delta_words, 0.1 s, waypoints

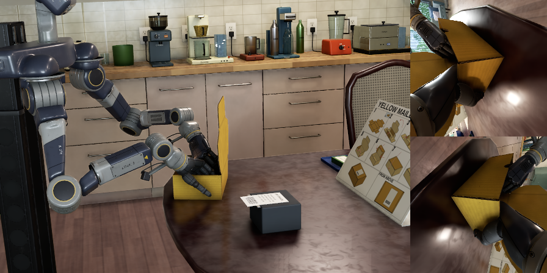R -15 597 1675, 64 75 -17, 14 10 98, 7, tips 12 36 122, 21 56 123, 4 59 123, -12 56 121, -28 61 109. L 13 597 1891, 67 74 4, 13 -18 98, 4, tips 14 -38 123, 19 -57 124, 5 -56 124, -13 -55 120, -28 -58 109. Base. Camera 1368, -1 24 97, 100 4 0

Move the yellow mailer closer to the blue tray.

R up 10 ccw 1 tipright 1 close 7t505516495i500497499m500499500r500500500l500499500 L up 10 cw 1 tipright 1 close 3t506467483i501516493m500506497r500501499l500498500 B500500500
